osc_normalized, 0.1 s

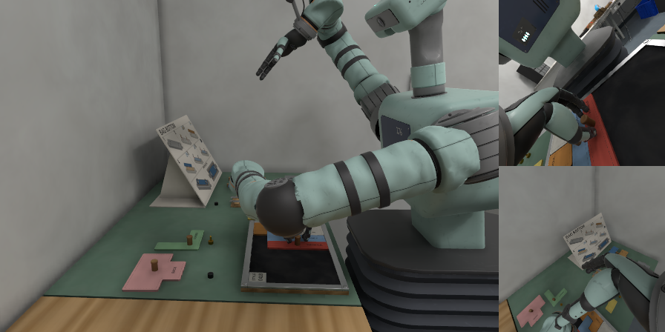R 405 -130 451, 52 50 -70, 39 -86 -33, 81, tips 13 -10 103, 18 89 104, 3 90 105. L 326 -30 35, -17 -5 -98, 97 17 -17, 27, tips 13 -20 104, 21 -59 106, 5 -59 106. Base. Camera 396 784 433, 6 -97 -25, -100 -6 0

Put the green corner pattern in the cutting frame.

[0.000, 0.000, 0.000, 0.000, 0.000, 0.000, -1.00, 0.000, 0.000, 0.000, 0.000, 0.000, 0.000, 0.000, 0.000, 0.000, 0.022, -0.002, 0.067, 0.000, 0.000, 0.067, 0.32, 0.000, 0.000, 0.000, 0.000, 0.000, 0.000, 0.000, 0.000, 0.000, 0.000, 0.000, 0.000]
